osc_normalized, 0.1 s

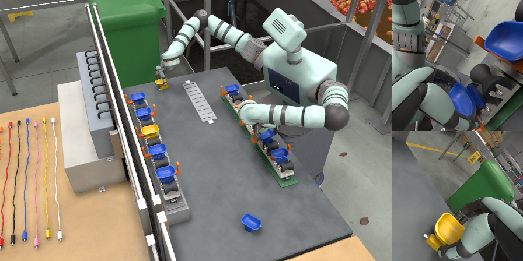R 504 -498 886, 0 0 -100, -7 -100 0, 51, tips 13 7 105, 18 70 105, 4 70 106. L 415 155 930, -10 -19 -98, 95 -30 -4, 58, tips 13 -3 104, 17 -73 105, 4 -74 105. Base. Camera 1245 803 1904, -43 -59 -68, -79 61 -2

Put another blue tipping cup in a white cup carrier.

[0.000, 0.000, 0.000, 0.000, 0.000, 0.000, -0.09, 0.001, 0.012, 0.000, 0.000, -0.011, 0.000, 0.000, -0.010, 0.000, 0.000, 0.000, 0.000, 0.000, 0.000, 0.000, -0.50, 0.000, 0.010, -0.001, 0.000, -0.011, 0.000, -0.001, -0.010, 0.001, 0.000, 0.000, 0.000]
